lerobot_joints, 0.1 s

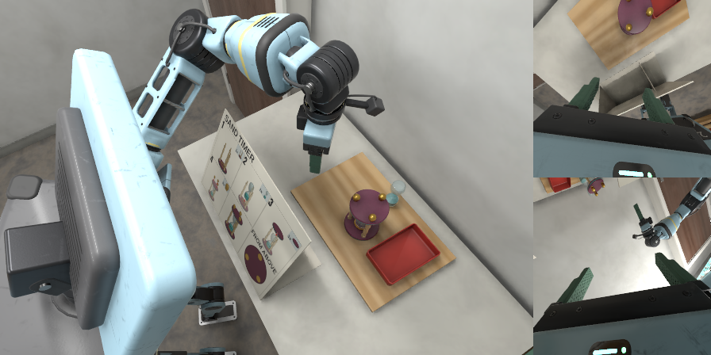R joints 54 78 13 138 -62 41 18, 370 -206 438, 51 86 -10, -80 51 32, 110. L joints 154 41 -106 91 -61 101 -153, 490 242 338, -1 1 -100, -37 -93 0, 77. Torso joints 420. Base. Camera 402 -124 886, -4 50 -86, 99 -9 -10
{"right_j1.pos": 53.9, "right_j2.pos": 78.1, "right_j3.pos": 12.8, "right_j4.pos": 138.5, "right_j5.pos": -62.3, "right_j6.pos": 40.7, "right_j7.pos": 18.0, "right_grip.pos": 100, "left_j1.pos": 154.4, "left_j2.pos": 41.1, "left_j3.pos": -105.6, "left_j4.pos": 91.3, "left_j5.pos": -60.7, "left_j6.pos": 100.8, "left_j7.pos": -152.8, "left_grip.pos": 70, "t1.pos": 419.8, "forward.pos": 0.0, "left.pos": 0.0, "turn_left.pos": 0.0}

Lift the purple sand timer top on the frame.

{"right_j1.pos": 63.3, "right_j2.pos": 82.2, "right_j3.pos": -1.6, "right_j4.pos": 138.3, "right_j5.pos": -60.4, "right_j6.pos": 34.7, "right_j7.pos": 22.4, "right_grip.pos": 100, "left_j1.pos": 152.7, "left_j2.pos": 39.8, "left_j3.pos": -105.9, "left_j4.pos": 89.6, "left_j5.pos": -61.7, "left_j6.pos": 99.6, "left_j7.pos": -154.4, "left_grip.pos": 70, "t1.pos": 419.7, "forward.pos": -0.1, "left.pos": 0.0, "turn_left.pos": 0.0}
